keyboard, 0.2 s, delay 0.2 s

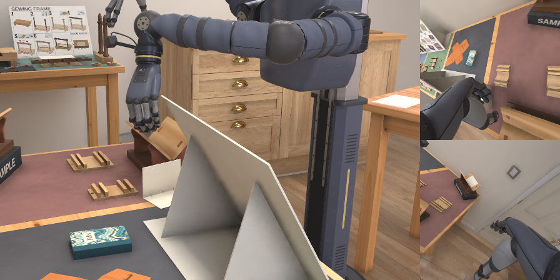R -241 176 1741, 0 100 0, -89 0 -46, 96, tips 15 -12 123, 21 106 124, 4 106 125, -13 107 122, -28 104 102. L -142 358 1275, 20 94 29, 29 -34 89, 27, tips 15 -26 124, 21 -68 125, 4 -68 125, -13 -68 121, -27 -71 109. Base. Camera 510, 1 30 95, 100 -2 0

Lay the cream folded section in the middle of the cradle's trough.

L> d6 f3 s11 k3 q7 j1 x1
